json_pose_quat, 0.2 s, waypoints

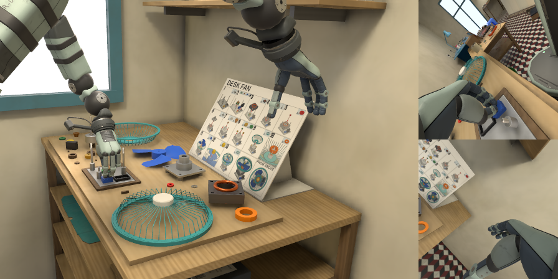R 620 -261 312, 0 0 -100, 100 0 0, 81, tips 13 -10 103, 18 89 104, 3 90 105, -11 90 102. L 417 225 46, 0 0 -100, -3 100 0, 0, tips 13 -35 103, 20 -45 104, 5 -44 104, -9 -34 54. Base. Camera 122 -782 469, 50 81 -30, 86 -52 4
{"right": {"position": [0.620, -0.261, 0.312], "rotation": [0.001, -0.707, -0.707, 0.000], "gripper": 0.081, "thumb": [0.013, -0.010, 0.103], "index": [0.018, 0.089, 0.104], "middle": [0.003, 0.090, 0.105], "ring": [-0.011, 0.090, 0.102]}, "left": {"position": [0.417, 0.225, 0.046], "rotation": [0.002, -0.013, 1.000, -0.001], "gripper": 0.000, "thumb": [0.013, -0.035, 0.103], "index": [0.020, -0.045, 0.104], "middle": [0.005, -0.044, 0.104], "ring": [-0.009, -0.034, 0.054]}, "base": [0.000, 0.000, 0.000]}

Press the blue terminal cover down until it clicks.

{"right": {"position": [0.621, -0.261, 0.312]}, "left": {"position": [0.416, 0.225, 0.037], "rotation": [0.002, -0.013, 1.000, 0.000], "gripper": 0.005, "thumb": [0.012, -0.030, 0.105], "index": [0.020, -0.047, 0.105], "middle": [0.005, -0.047, 0.105], "ring": [-0.009, -0.034, 0.056]}, "base": [0.000, 0.000, 0.001]}
